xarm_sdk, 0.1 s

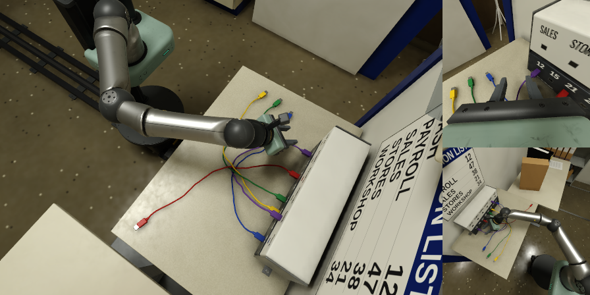R 770 -27 880, 49 64 -58, 80 -61 0, 40. Base. Camera 758 -433 1569, -19 34 -92, 83 55 3
arm.set_servo_cartesian([770.1, -27.3, 879.8, 179.8, -54.2, 52.9])
arm.set_gripper_position(311)
base.move(0.0, 0.0, 0.0)

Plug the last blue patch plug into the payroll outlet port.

arm.set_servo_cartesian([761.2, 0.6, 875.8, 179.8, -54.2, 61.8])
